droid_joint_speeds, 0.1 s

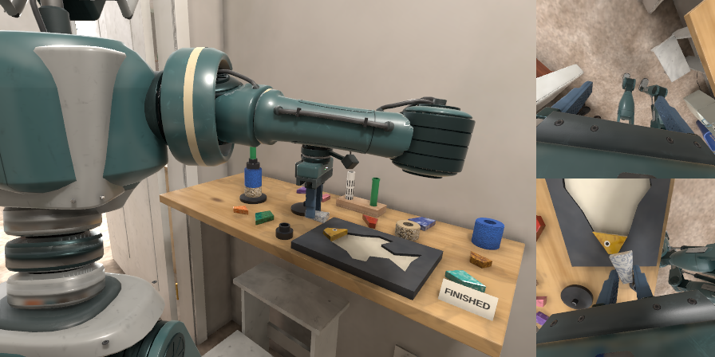R joints 107 109 -112 136 -98 89 -38, 249 -404 78, 1 0 -100, -91 41 -1, 26. L joints 109 61 -98 130 -78 91 -109, 340 220 172, 0 0 -100, 4 -100 0, 110. Torso joints 407. Base. Camera -443 -354 357, 96 8 -28, 9 -100 1

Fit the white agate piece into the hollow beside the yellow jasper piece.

[-0.02, 0.60, 0.03, -0.15, -0.10, 0.03, 0.19, 0.82, 0.00, 0.00, 0.00, 0.01, 0.00, 0.00, 0.01, 0.00, 0.002, 0.000, 0.000, 0.00]
